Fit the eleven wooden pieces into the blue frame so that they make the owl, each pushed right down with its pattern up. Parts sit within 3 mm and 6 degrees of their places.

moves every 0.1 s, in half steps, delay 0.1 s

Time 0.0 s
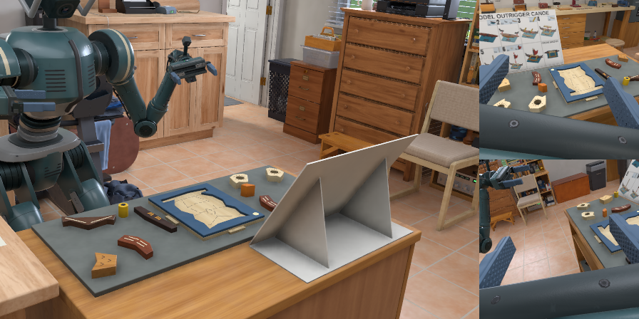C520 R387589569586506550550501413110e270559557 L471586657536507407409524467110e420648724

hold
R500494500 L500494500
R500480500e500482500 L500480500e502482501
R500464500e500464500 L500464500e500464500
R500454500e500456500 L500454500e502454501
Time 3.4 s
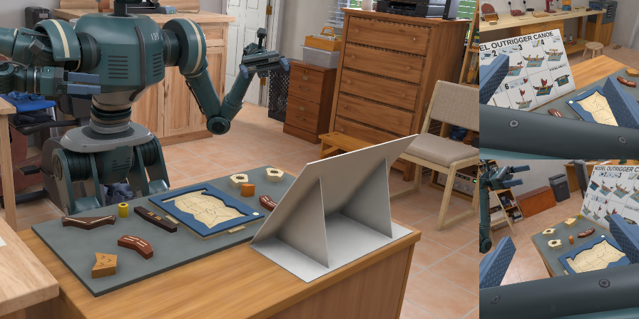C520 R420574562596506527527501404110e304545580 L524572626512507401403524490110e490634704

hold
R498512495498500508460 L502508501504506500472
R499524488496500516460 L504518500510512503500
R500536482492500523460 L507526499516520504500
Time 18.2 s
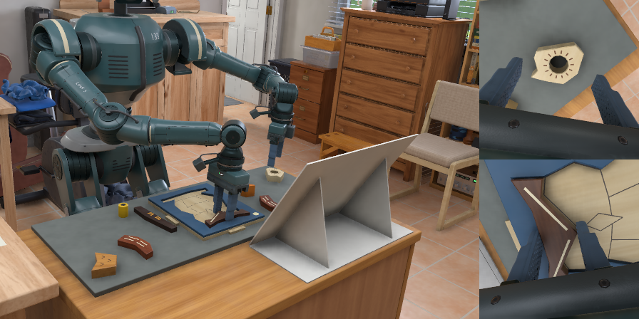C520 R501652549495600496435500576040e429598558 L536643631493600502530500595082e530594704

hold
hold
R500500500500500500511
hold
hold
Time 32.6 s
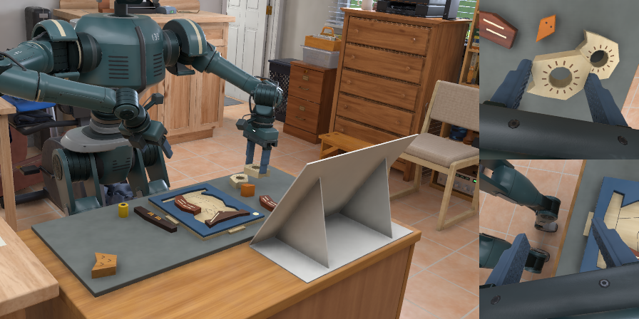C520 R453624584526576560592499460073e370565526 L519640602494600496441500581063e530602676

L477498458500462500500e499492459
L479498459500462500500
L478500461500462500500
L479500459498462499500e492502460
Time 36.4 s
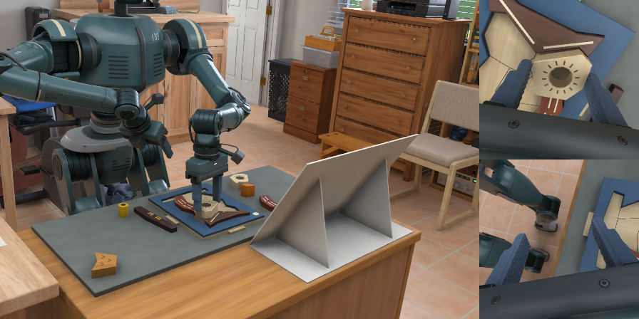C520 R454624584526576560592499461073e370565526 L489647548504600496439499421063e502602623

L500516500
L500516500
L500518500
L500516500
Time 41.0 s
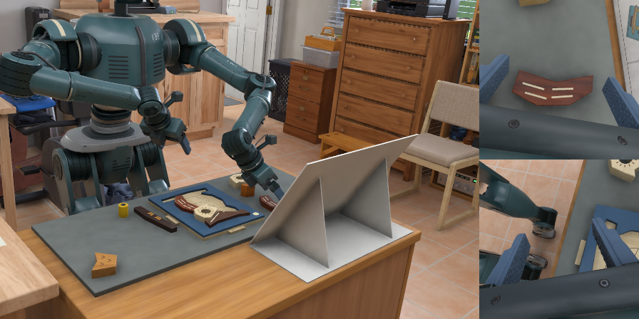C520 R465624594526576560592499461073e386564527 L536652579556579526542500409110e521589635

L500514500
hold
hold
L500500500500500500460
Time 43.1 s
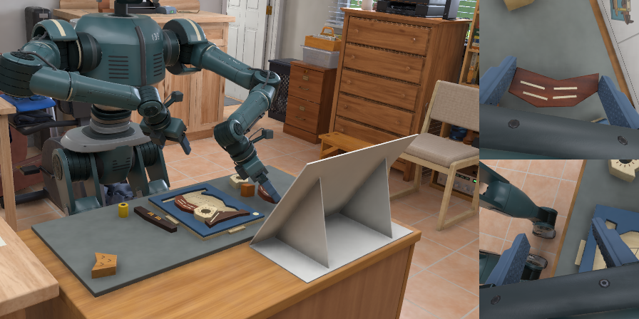C520 R465624594526576560592499461073e386564527 L532646578561579508514500401095e526585640

L482494495500538500500
L480496494500538500500
L480498496500538500500
L480498496500538500500
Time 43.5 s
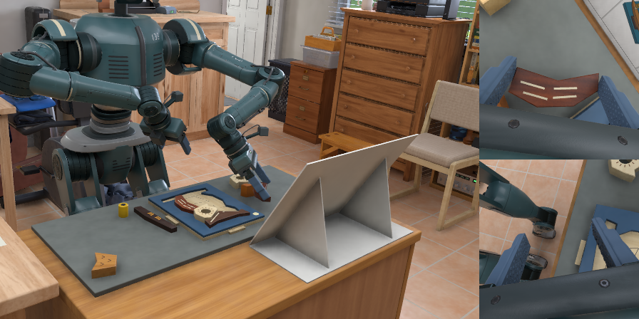C520 R465624594526576560592499461073e386564527 L527645577561579490485499401095e530583646

L480498496500538500500
L480498496500538500500
L480498496500538500500
L478500495500538500500
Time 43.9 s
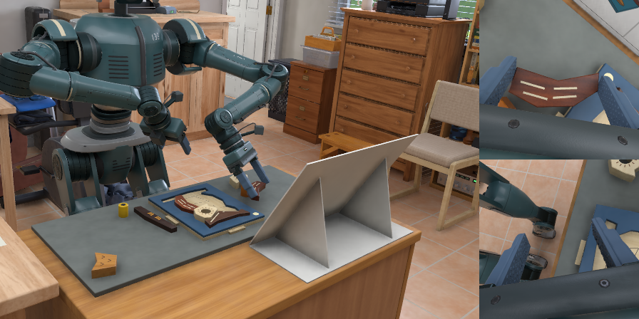C520 R465624594526576560592499461073e386564527 L523645576555579473457499410095e532581651

L480500496501538498500e511486522
L479500498503538499500e511484522
L479498498500538500500e510486523
L479500498500538500500
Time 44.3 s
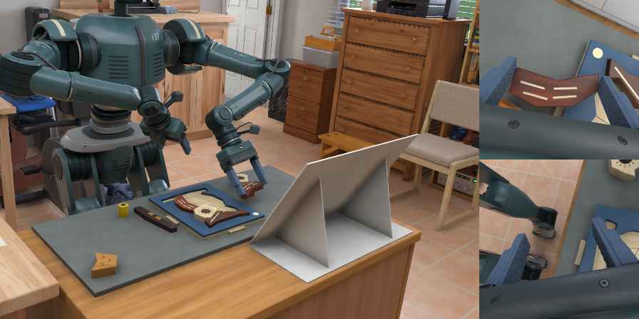C520 R465624594526576560592499461073e386564527 L518644576546579459433500425095e535578656

L478500495500538500500
L478500495500538500500
L477500497500538500500
L479500498502538501500
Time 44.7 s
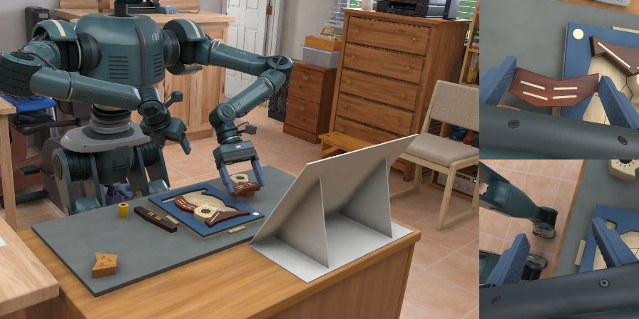C520 R465624594526576560592499461073e386564527 L513644575532579447415500448095e536577661

L479502498502538501500
L479502498500538500500e505482516
L478500500500538500500
L476500499500538500500
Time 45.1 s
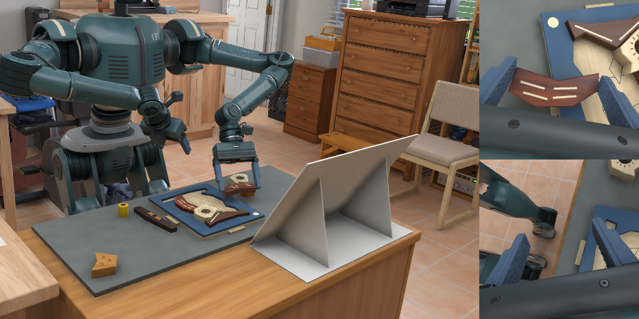C520 R465624594526576560592499461073e386564527 L508644574516579440403500474095e538573665

L476502499500538500500
L479502498500538500500
L479500498500538500500
L478502500502538501500e499466488
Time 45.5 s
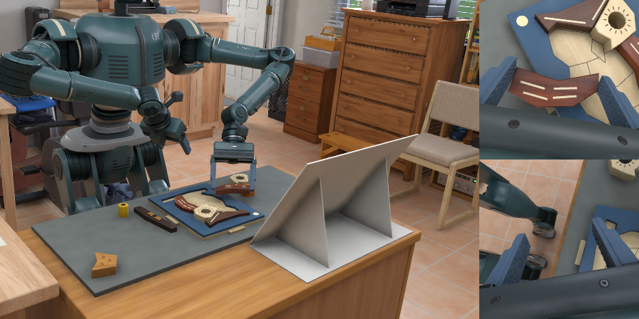C520 R465624594526576560592499461073e386564527 L503645574498578438400499503095e538570667

L478502500503538499500
L478502500501538498500
L478502500500538500500e494476481
L477502501502538501500e495488484
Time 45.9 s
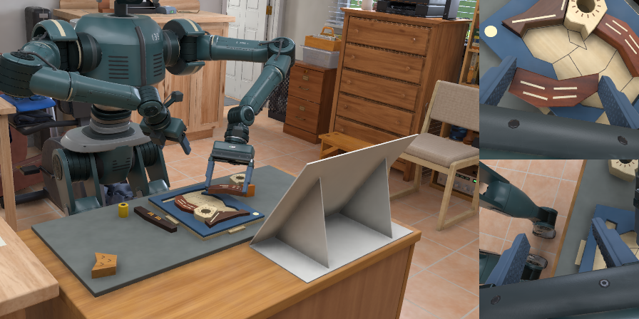C520 R465624594526576560592499461073e385565527 L498645574481579441405499531095e537563663

L478502500501540498500e499500493
Re502494501 L476502499501540498500e500514496
L477506501500538500500
L476504503499538502500
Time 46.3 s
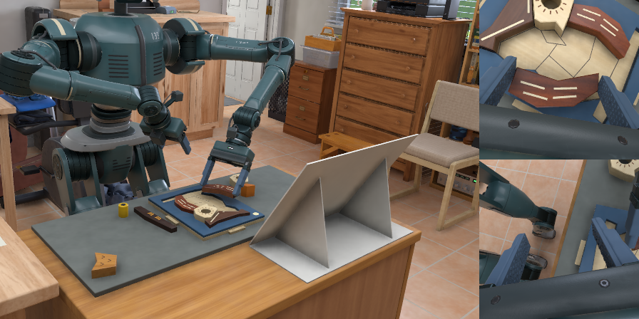C520 R465624594526576560592499461073e386564527 L493646573465579450417499556095e537565661

L477502501500540500500
L477504501500536500500
L479506500500532500500
L486506501500524500500
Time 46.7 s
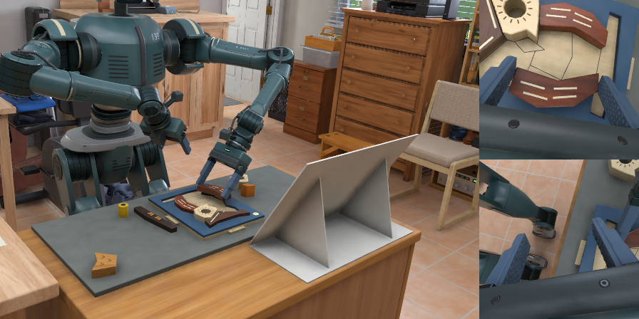C520 R465624594526576560592499461073e386564527 L489646574453579460435499576095e537572660

L490506502500518500500
hold
hold
hold
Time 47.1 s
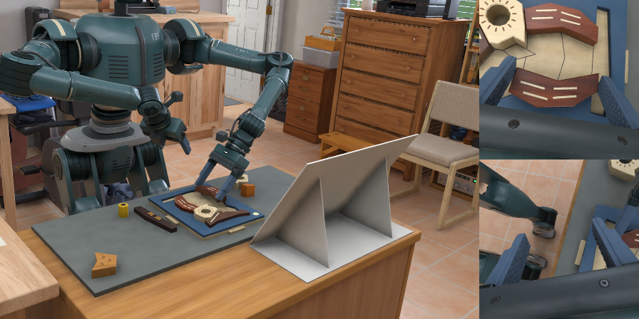C520 R465624594526576560592499461073e386564527 L487647574449578464441499581095e536574659

L499508502502502501500
L497514505
L498516504502502501500
L499514502
L500514500
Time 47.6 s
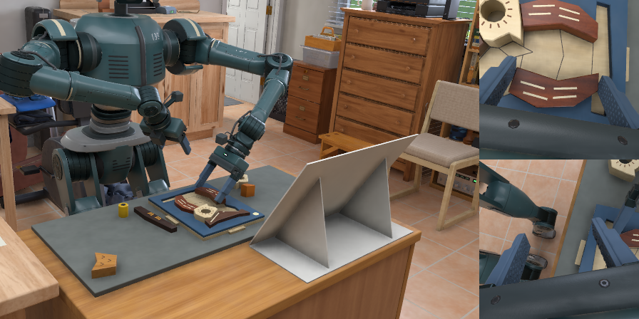C520 R465624594526576560592499461073e386564527 L487650574448578466443498582095e536576658

L500514500
L500514500
L500518500
L500512500
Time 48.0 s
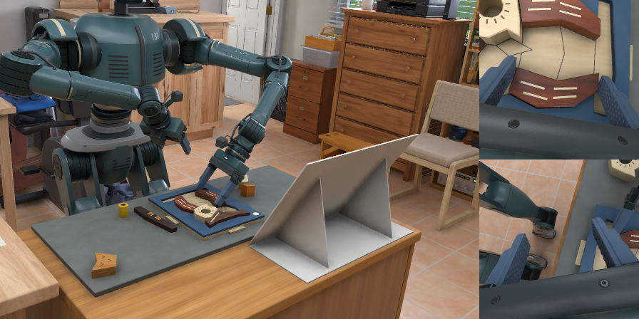C520 R465624594526576560592499461073e386564527 L487651574448578466443497582095e536577658

L500506500
hold
hold
L500506500501500498511
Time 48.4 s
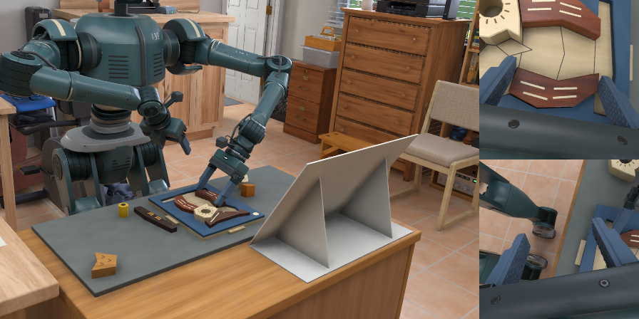C520 R465624594526576560592499461073e386564527 L487651574448578466443498582095e536577658

hold
hold
hold
L500496500
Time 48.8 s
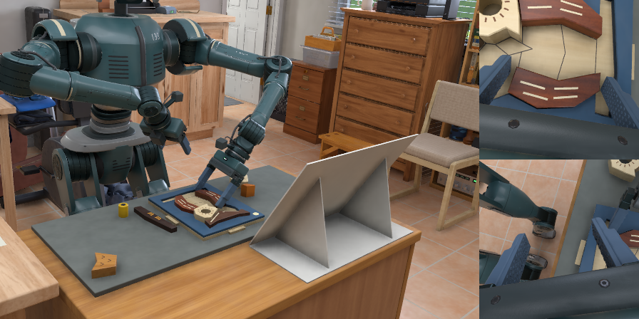C520 R465624594526576560592499461073e386564527 L487652574448579466443498582106e535577658

L500478500
L508458502500496500500
L537454506498484499500
L567464510497472501460
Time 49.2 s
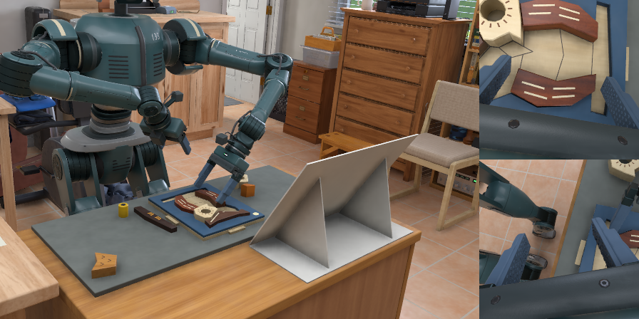C520 R465624594526576560592499461073e386564527 L488646575449579465441498580106e537573662

L583478514499464502460e512476554
R504502502 L590488514499462502460
R515504506500496500500 L590492514497462501460
R533508515500492500500 L591496516497462501460
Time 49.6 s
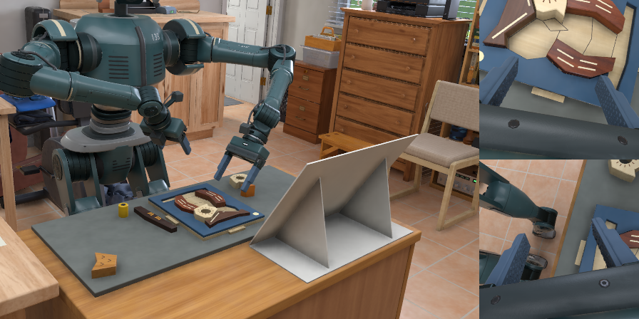C520 R465624595526576560592499461073e387565527 L507642577460578452421498562082e539569674

R553516523500486500500 L591496516497462501466
R568522529500482500500 L592496514498462499500
R579524535500480500500 L592496514498460499500
R581526538500478500500 L592498514498460499500e500484525
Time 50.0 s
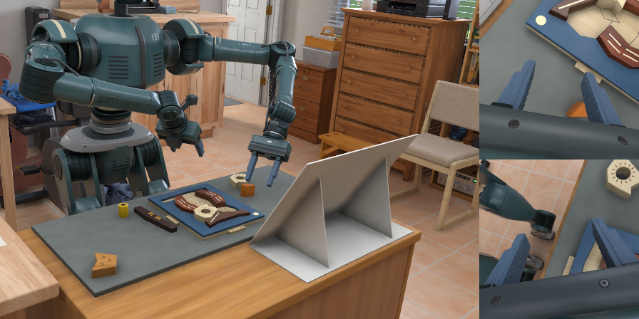C520 R478628600519575563596500472073e405570532 L526641581476577441407499537046e539568683

R582528537498478499500 L591498516498462499500e500484518
R583528535498478499500 L591496516498462499500
R581530536500478500500 L591498516498462499500
R579532535500480500500 L591498516498462499500
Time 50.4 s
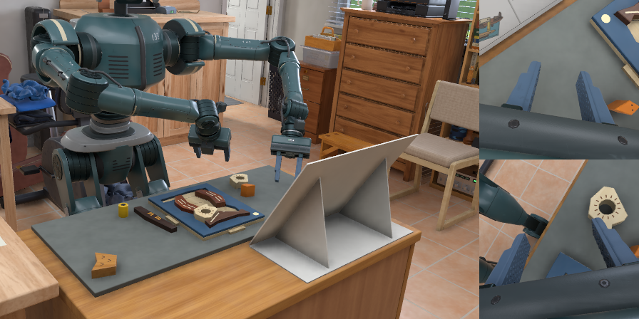C520 R496634609507576565599500489073e426578546 L546640584494576436400499508043e539565686

R571534528498484499500 L591498516498462499500
R559534525498486499500 L591496516498462499500
R542530515498490499500 L583500514498464499500
R525524509 L573502511498468499500e501504494
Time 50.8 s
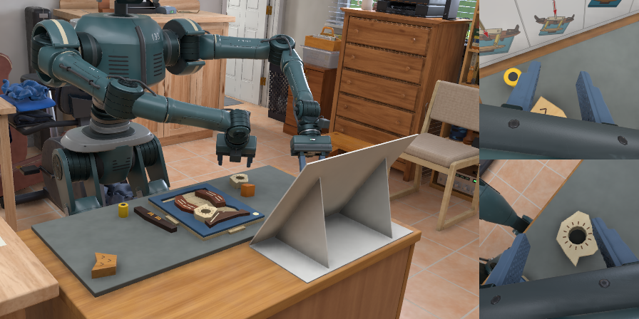C520 R509641615499576566600500502073e439584564 L566640588513576436402500480043e539564686

R511516501498498499500 L555508511500476500500
L535512507501484498500
L517508502
L506502501500498500500
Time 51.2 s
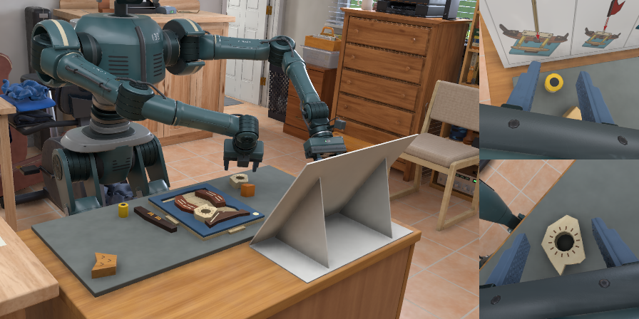C520 R512643616498576565600500504073e440585566 L576642590523576439407500464043e539565685

hold
hold
hold
hold
R498510504502500501500
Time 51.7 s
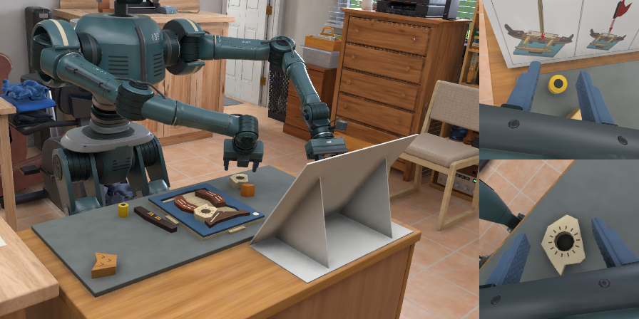C520 R512643616498576565600500503073e440585566 L577642590523576439407500464043e539565685

R497520505
R497526505502500501500
R499526502
R498520499
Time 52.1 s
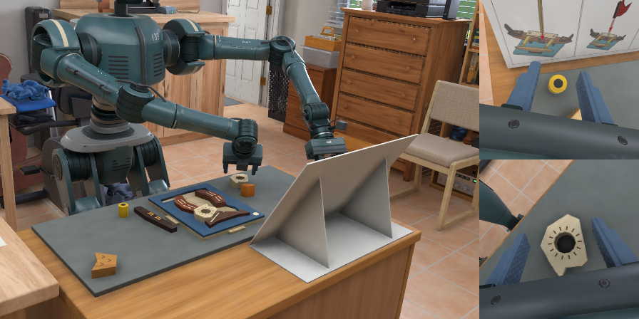C520 R511648617498575566600500503073e441588568 L577642590523576439407500464043e539565685

R500510500
hold
hold
R500500500500500500460
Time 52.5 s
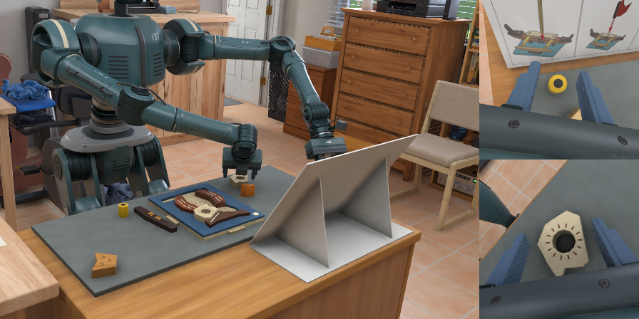C520 R511650617498575566600500503073e441589569 L577642590523576439407500464043e539565685

R500500500501500498460
R500500500501500498460
R500500500500500500460
R500500500500500500460
